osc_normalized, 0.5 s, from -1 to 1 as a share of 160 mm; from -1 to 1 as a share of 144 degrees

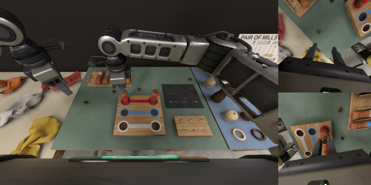R 369 75 152, 0 0 -100, 99 11 0, 19. L 340 290 196, 0 0 -100, -76 -64 0, 50. Base. Head 0 55. Camera 112 0 486, 57 0 -82, 0 -100 0

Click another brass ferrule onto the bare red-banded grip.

[-0.001, -0.001, -0.086, 0.000, 0.000, 0.000, 1.00, 0.000, 0.000, 0.000, 0.000, 0.000, 0.000, 0.09, 0.000, 0.000, 0.000, 0.000, 0.000]
